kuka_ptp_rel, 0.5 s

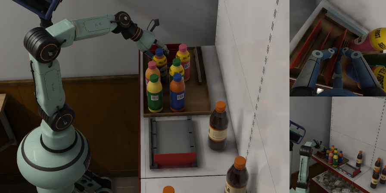R joints -39 -11 112 -50 43 157, 446 194 76, 72 -1 -69, -2 -100 0, 0, tips 0 -9 146, 5 4 145, -5 4 145. Torso joints 271. Base. Camera 393 -1190 1199, -3 71 -70, 100 -2 -6

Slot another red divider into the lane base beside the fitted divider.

PTP_REL {A1 0.99, A2 -2.18, A3 -15.44, A4 11.07, A5 12.16, A6 -16.95}
GRIP(29.7)
